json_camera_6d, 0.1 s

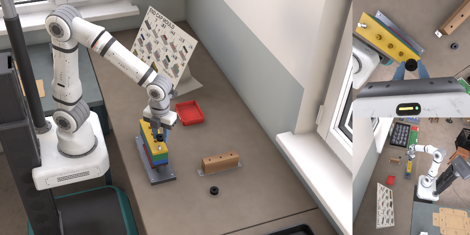R -57 71 1599, 0 76 65, 89 30 -34, 32. Base. Camera 2015, 0 -76 -65
{"arm": {"position": [-0.057, 0.071, 1.599], "rotation": [0.458, -0.580, 0.674, 0.889, 0.301, -0.345], "gripper": 0.032}, "base": [0.000, 0.000, 0.000]}

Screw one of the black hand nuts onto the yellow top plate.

{"arm": {"position": [-0.058, 0.074, 1.599], "rotation": [0.459, -0.579, 0.674, 0.889, 0.301, -0.346], "gripper": 0.000}, "base": [0.000, 0.000, 0.000]}
